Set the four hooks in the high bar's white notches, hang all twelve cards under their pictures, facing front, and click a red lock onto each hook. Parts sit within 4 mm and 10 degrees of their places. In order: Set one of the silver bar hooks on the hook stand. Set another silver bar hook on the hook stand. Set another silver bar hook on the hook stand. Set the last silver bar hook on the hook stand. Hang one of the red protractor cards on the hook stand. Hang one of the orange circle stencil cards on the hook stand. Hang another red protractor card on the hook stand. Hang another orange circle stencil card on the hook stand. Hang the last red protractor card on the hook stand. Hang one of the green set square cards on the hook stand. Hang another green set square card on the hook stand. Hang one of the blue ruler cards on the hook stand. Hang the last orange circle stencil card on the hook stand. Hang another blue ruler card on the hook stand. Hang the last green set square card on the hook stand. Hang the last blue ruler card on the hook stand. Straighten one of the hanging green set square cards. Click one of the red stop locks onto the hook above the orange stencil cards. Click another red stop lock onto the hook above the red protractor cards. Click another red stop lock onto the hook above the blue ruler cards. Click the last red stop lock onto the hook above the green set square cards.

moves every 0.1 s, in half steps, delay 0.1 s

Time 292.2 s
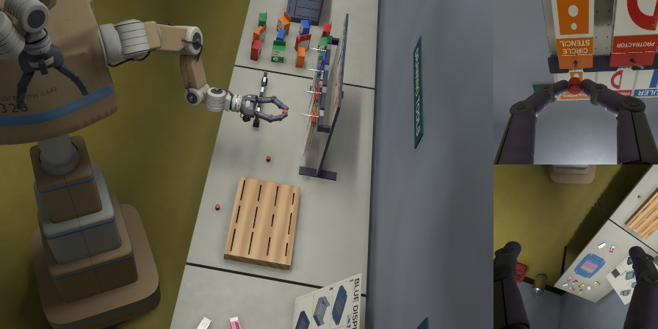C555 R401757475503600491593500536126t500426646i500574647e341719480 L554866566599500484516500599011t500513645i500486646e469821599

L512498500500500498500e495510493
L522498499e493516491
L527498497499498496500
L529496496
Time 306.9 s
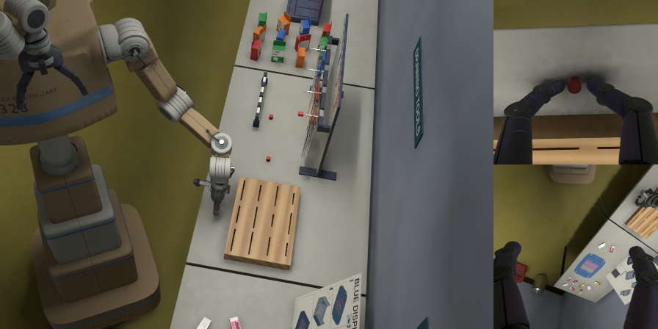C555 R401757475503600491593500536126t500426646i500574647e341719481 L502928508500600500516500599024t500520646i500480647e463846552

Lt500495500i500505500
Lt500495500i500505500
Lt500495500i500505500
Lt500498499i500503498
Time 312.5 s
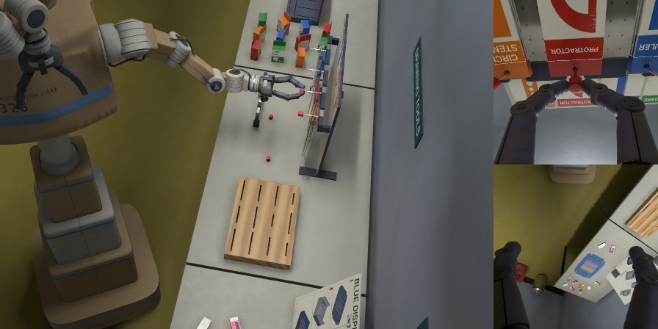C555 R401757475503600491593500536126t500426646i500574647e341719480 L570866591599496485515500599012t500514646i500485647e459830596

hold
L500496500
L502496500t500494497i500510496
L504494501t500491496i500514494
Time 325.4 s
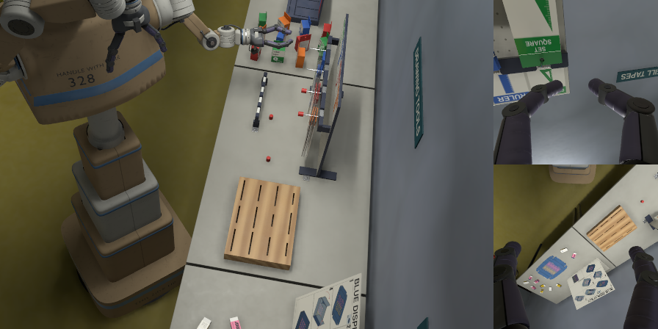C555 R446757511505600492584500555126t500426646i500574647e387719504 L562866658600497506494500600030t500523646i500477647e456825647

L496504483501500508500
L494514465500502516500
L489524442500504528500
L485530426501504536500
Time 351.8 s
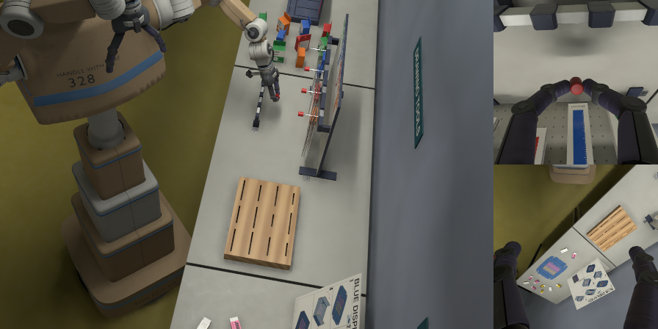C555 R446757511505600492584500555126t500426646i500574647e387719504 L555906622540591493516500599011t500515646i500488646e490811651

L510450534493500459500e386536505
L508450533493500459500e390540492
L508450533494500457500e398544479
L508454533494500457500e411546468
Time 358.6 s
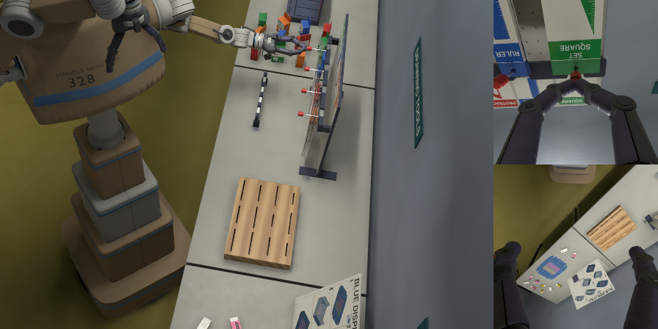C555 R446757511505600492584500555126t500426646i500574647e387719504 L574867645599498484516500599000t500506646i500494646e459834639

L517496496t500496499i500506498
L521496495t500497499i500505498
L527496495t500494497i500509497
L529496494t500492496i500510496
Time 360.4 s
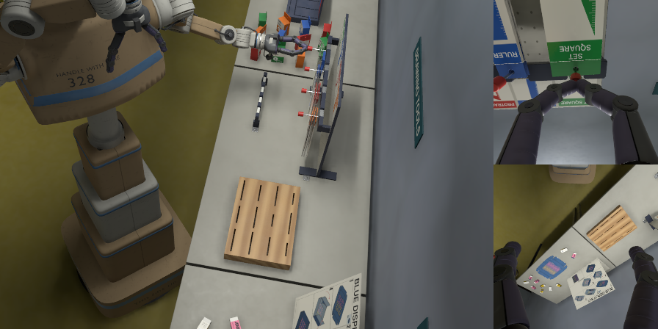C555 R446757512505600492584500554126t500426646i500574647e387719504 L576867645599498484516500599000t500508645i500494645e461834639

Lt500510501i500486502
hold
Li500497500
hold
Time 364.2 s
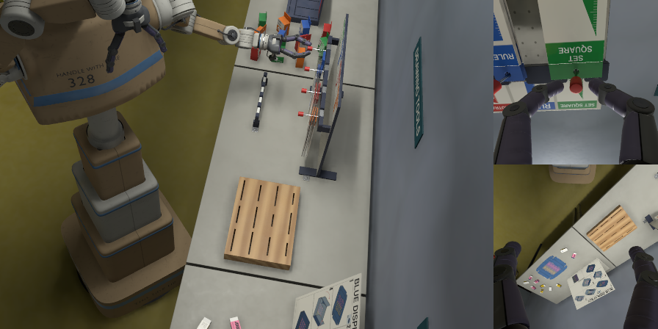C555 R446757511505600492584500555126t500426646i500574647e387719504 L579867645599498484516500599030t500524646i500478646e463835638

L494496501
L484496502
L471496504t500506500i500494500
L453492508t500518500i500482500
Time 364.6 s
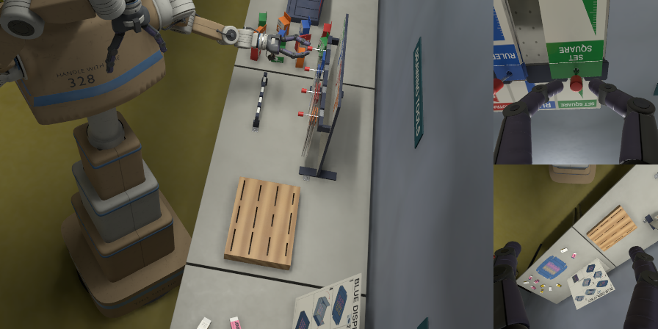C555 R446757511505600492584500555126t500426646i500574647e387719504 L577867645599498484516500599030t500524646i500477647e462834639

L432488511t500519500i500480500
L420478512
L416472513
L418470513
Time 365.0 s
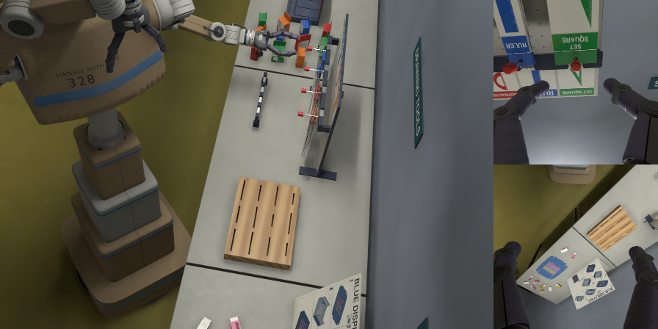C555 R446757511505600492584500555126t500426646i500574647e387719504 L564864647599498485515500599067t500543646i500459647e451832640

L422472512
L440478508
L461484507
L479490503
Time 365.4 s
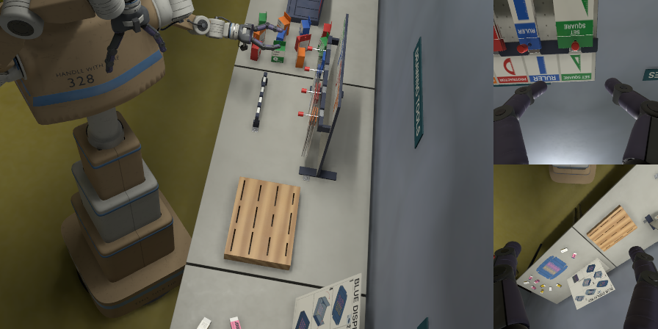C555 R446757512505600492584500555126t500426646i500574647e387719504 L550860649599498485515500599070t500543646i500457647e437826640

hold
hold
hold
hold
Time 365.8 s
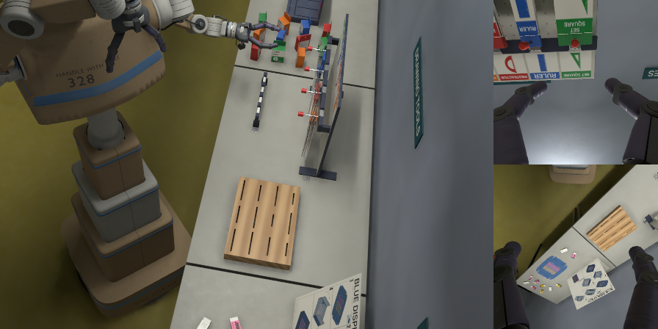C555 R446757512505600492584500555126t500426646i500574647e387719504 L549859650599498484516500599070t500543646i500457647e435825640

hold
hold
hold
hold
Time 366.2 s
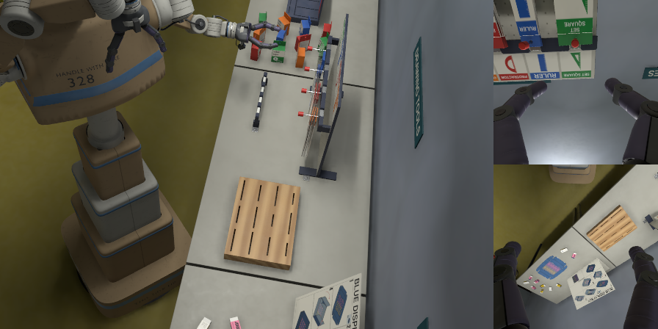C555 R446757512505600492584500555126t500426646i500574647e387719504 L549859649599498484516500599070t500543646i500457647e435825640

hold
hold
hold
hold
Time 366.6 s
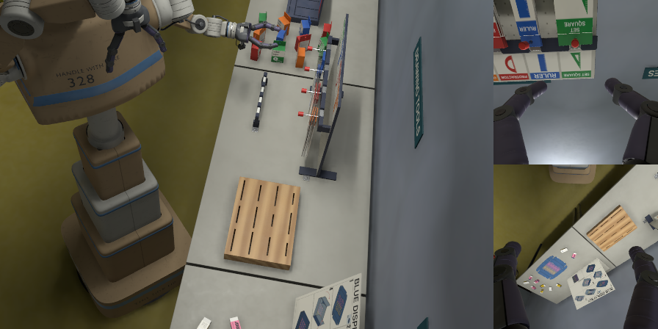C555 R446757512505600492584500555126t500426646i500574647e387719504 L549859649599498484516500599070t500543646i500457647e435825640

done
